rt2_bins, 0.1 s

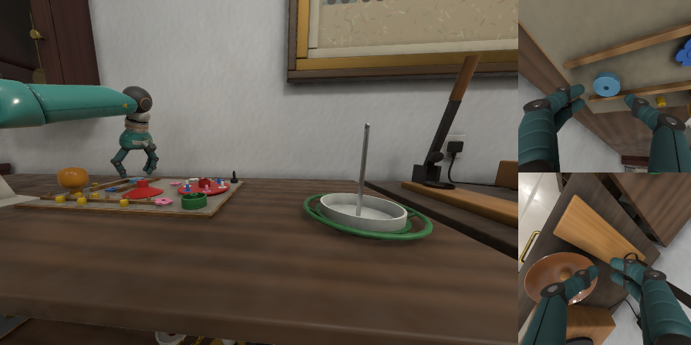R 694 -243 160, 25 31 -92, 37 85 39, 15, tips 0 -17 145, 12 16 147, -12 16 147. L 450 706 49, 6 39 -92, -100 -4 -8, 57, tips 0 37 146, 12 -36 147, -12 -36 146. Base. Head 31 10. Camera 172 48 145, 84 51 -17, 52 -85 0

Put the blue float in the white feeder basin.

0 128 128 128 128 128 128 224 128 128 128 128 128 128 128 128 128 128 128 124 128 128 130 140 128 128 128 128 128 128 128 128 128 128 128 128 128 128
